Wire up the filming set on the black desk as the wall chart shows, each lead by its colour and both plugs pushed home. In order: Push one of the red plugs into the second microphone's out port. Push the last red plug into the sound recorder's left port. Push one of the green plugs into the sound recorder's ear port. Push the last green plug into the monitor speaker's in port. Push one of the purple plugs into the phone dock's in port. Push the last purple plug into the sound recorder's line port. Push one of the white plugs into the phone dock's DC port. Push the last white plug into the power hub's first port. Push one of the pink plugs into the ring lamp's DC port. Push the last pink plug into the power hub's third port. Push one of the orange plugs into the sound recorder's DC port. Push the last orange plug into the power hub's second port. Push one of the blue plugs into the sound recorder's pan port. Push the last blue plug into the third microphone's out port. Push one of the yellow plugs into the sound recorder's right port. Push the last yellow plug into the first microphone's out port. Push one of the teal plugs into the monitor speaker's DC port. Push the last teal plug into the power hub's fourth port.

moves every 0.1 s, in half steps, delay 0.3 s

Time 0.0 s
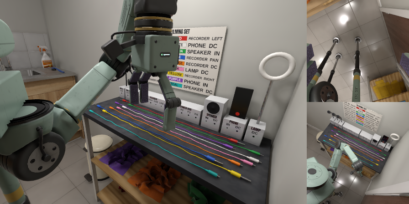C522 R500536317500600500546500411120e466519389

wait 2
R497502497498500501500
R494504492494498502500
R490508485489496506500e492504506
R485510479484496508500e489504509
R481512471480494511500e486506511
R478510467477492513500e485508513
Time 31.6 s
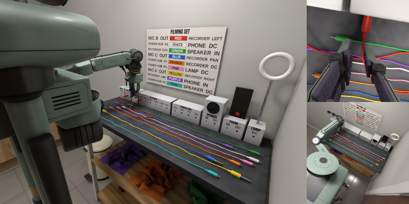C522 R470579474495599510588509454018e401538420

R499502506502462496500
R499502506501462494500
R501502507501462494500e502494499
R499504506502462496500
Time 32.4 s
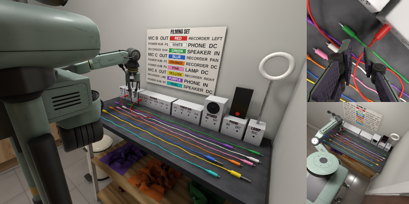C522 R469579475497600509600503505018e399535418

R499502506502462496500
R499502506502462496500
R498504507502462496500
R498506507501462494500
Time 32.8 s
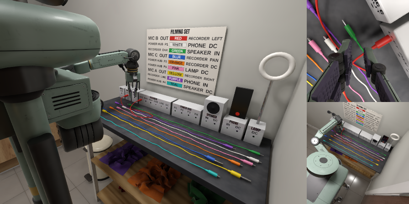C522 R468580476498600509594499535018e398535417

R497512505501462494500
R491524505502464496500e491502495
R484540503502470496500e484510493
R483542501500478497500e484512493
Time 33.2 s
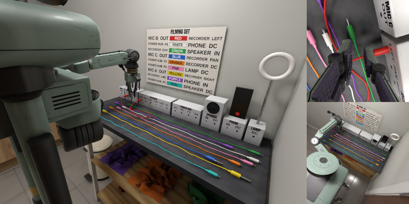C522 R468581477499600509582496556018e398534417

R490530500500486497500
R494516499500492500500
hold
hold
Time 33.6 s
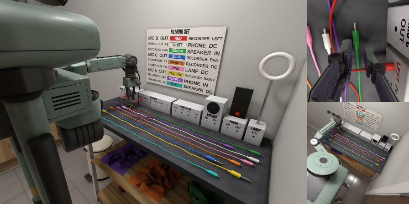C522 R465588478499600510568493573018e396536416

hold
R498512501500496500500
R498524504500492500500
R498532504
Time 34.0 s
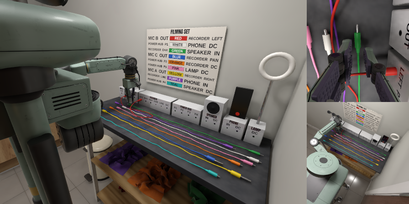C522 R465590478499600510565493576018e395537416

R500530503500496500500
R498524501
R500516500
R500508500
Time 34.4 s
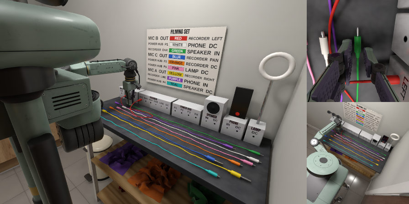C522 R464595479499600509562493578018e395539416

hold
R500504500500500500482
hold
hold
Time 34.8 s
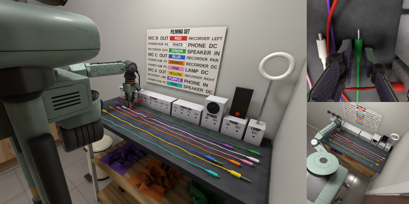C522 R464597479499600509561493579018e395541417

hold
hold
hold
hold
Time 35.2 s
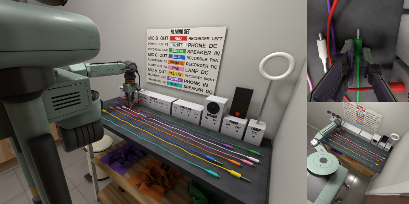C522 R464597478499600509561494579010e395541417

hold
R500484500
R502466496500504500500e501482494
R504448489500514500500e501474492
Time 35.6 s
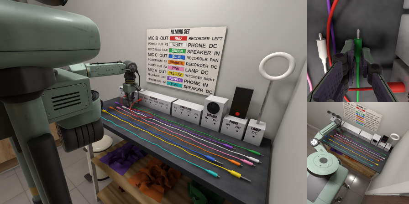C522 R464597478499600509562494579009e395541417

R507442484500524500500e501474492
R511448481501532502500e502480493
R511456478500536503500e503482495
R511460478498536501500
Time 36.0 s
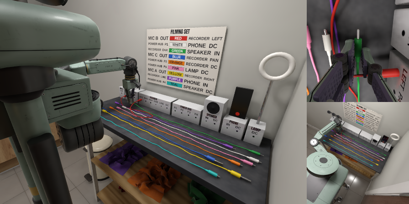C522 R465590477499600510567493574009e395538416

R511460481498536501500
R511462481500536503500
R512460480500538503500
R512464477500538503500
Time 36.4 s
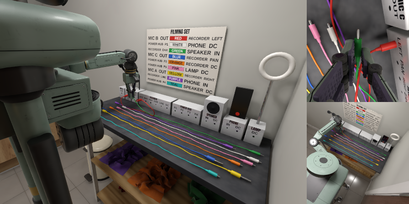C522 R467580473501600510583494555009e395534414

R514472479498536501500e504492499
R518482478498536501500e507494502
R520494476498536501500e504502505
R522506477500538503500e503510507
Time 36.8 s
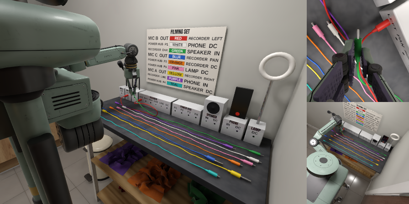C522 R469572468502600509595496531009e395532414

R524516478500538503500e505514509
R527522476498536501500
R528524475498536501500
R530526476500538500500
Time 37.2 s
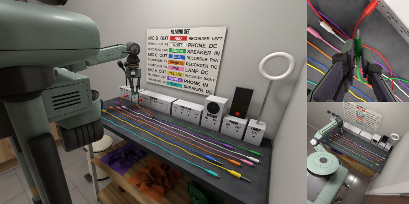C522 R474572464502600508600497504009e396533415

R528526477500536500500
R527526476498536501500e509514511
R527526476500536503500
R530526476501538502500
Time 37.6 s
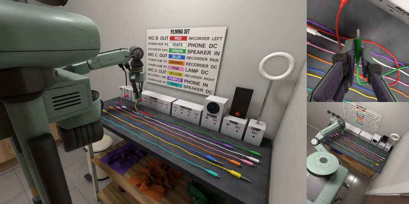C522 R479576459503600507598498481009e397537417

R534528478500536500500
R542532482498530501500
R547532488498522501500
R537524491500514500500
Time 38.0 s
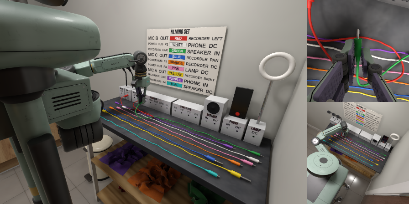C522 R486582454504600506588499452009e400540420

R522516495502508499500
R509506498
R503500500500500500500
hold
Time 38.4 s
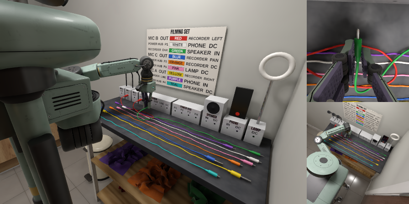C522 R494588451504600505580500440009e405544424

hold
R510500512e511492504
R519500526500502500500
R522502531
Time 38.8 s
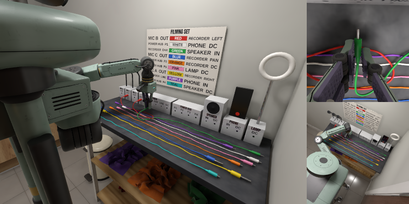C522 R494589451504600505580500440009e406544425

R521502526
R516500520
R511500514
R510500515
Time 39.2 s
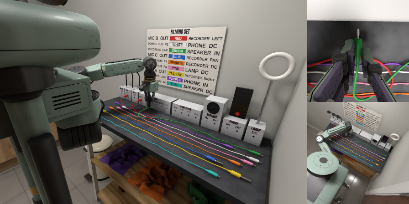C522 R498589456504600505579500439009e410544426

R513500516
R515500519
R515500519
hold
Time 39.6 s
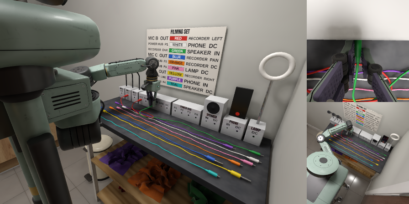C522 R501589459504600505579500439009e413544428

hold
R503500503
R499500498e488496494
R497500497e491494495
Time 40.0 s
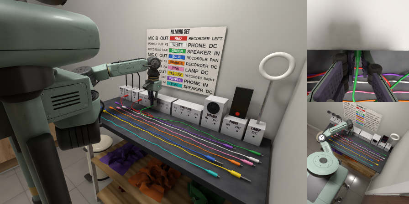C522 R502589461503600504579500439009e416544429

hold
hold
hold
R499500498500500500510
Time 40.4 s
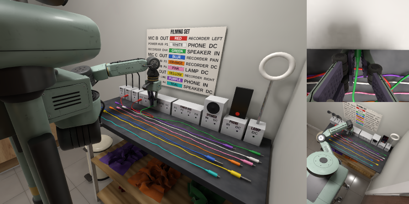C522 R502589461504600505579500439009e415544429

R499500498500500500509
hold
hold
R498490494
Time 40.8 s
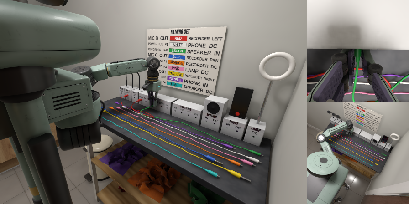C522 R502589461504600505579500439012e415544428

R494474487500502500500
R499462467500510500500
R514460437500522500500
R533464417500532500500e516480500
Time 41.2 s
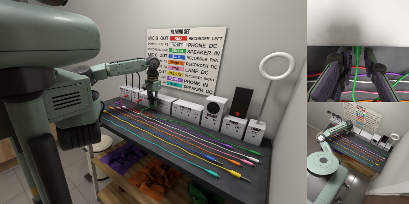C522 R501587460504600505579500439018e415544428

R555474412500538500500e533480506
R571486419499538498500e553488514
R583496425499538498500e569496519
R589500428499538498500e579496518
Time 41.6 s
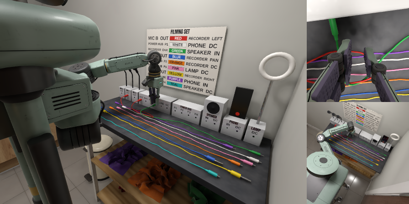C522 R504580449505600505570500428018e415540427

R590502433499538498500
R590502433499538498500
R588504434500536500500e592502508
R590504433500536497500e594496501
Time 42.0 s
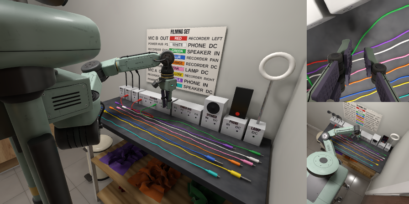C522 R523579431507600503544499410018e428538431

R593502430500538497500e594496496
R590502433500538497500e596502492
R588502434500536497500e597504486
R591502431500536497500e597504480
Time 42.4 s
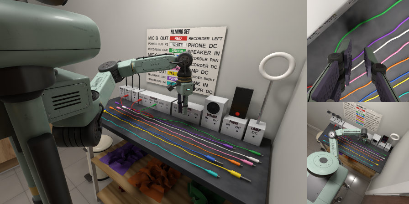C522 R542579417508600501519499402018e448538433

R590502433500536497500e597504473
R590504433500538497500e596508469
R591504434500538497500e595506462
R589502436500536497500e593504456
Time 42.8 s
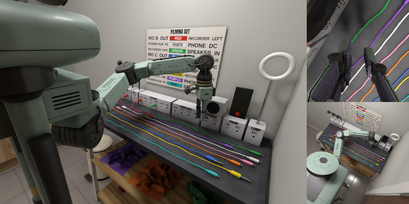C522 R561580402509600499492499400018e468538430

R588504434500536497500e588504450
R588510434500536497500
R585520434500534497500
R576530438500530497500
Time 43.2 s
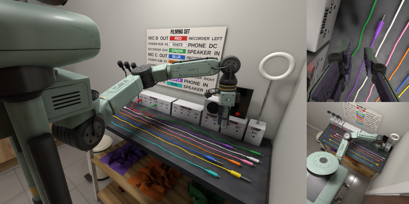C522 R580580388508600496465499406019e489539421

R564540448500526497500e556520452
R545536464500518497500
R526524479500510497500
R511512491
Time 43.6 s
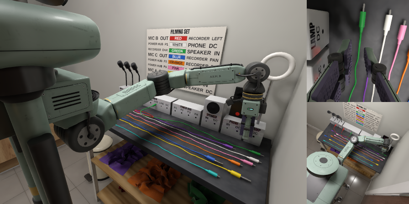C522 R597585375508600494444499417018e507543409

R504506499
hold
hold
hold
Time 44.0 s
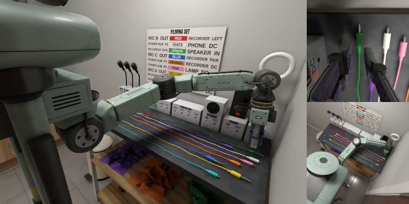C522 R602590370508599493438500421018e513546403

R500512497
R501524492
R502530493
R502530496
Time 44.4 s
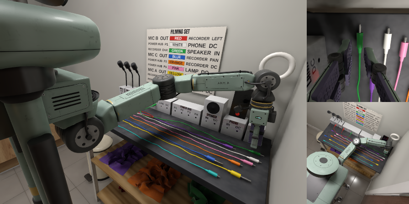C522 R602590371509599493438500421018e513546404

R502524499
R502516499
hold
R499502498
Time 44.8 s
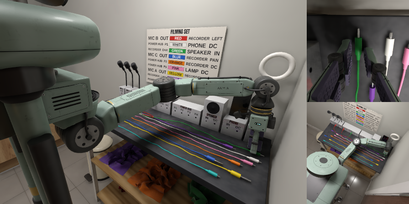C522 R602595369508599493438500421019e513549404

R499502498500500500481
hold
R500502500
hold
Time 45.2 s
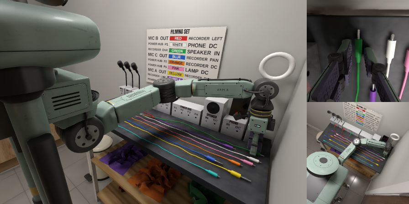C522 R602597369509599494438500421019e513550404

hold
hold
hold
hold
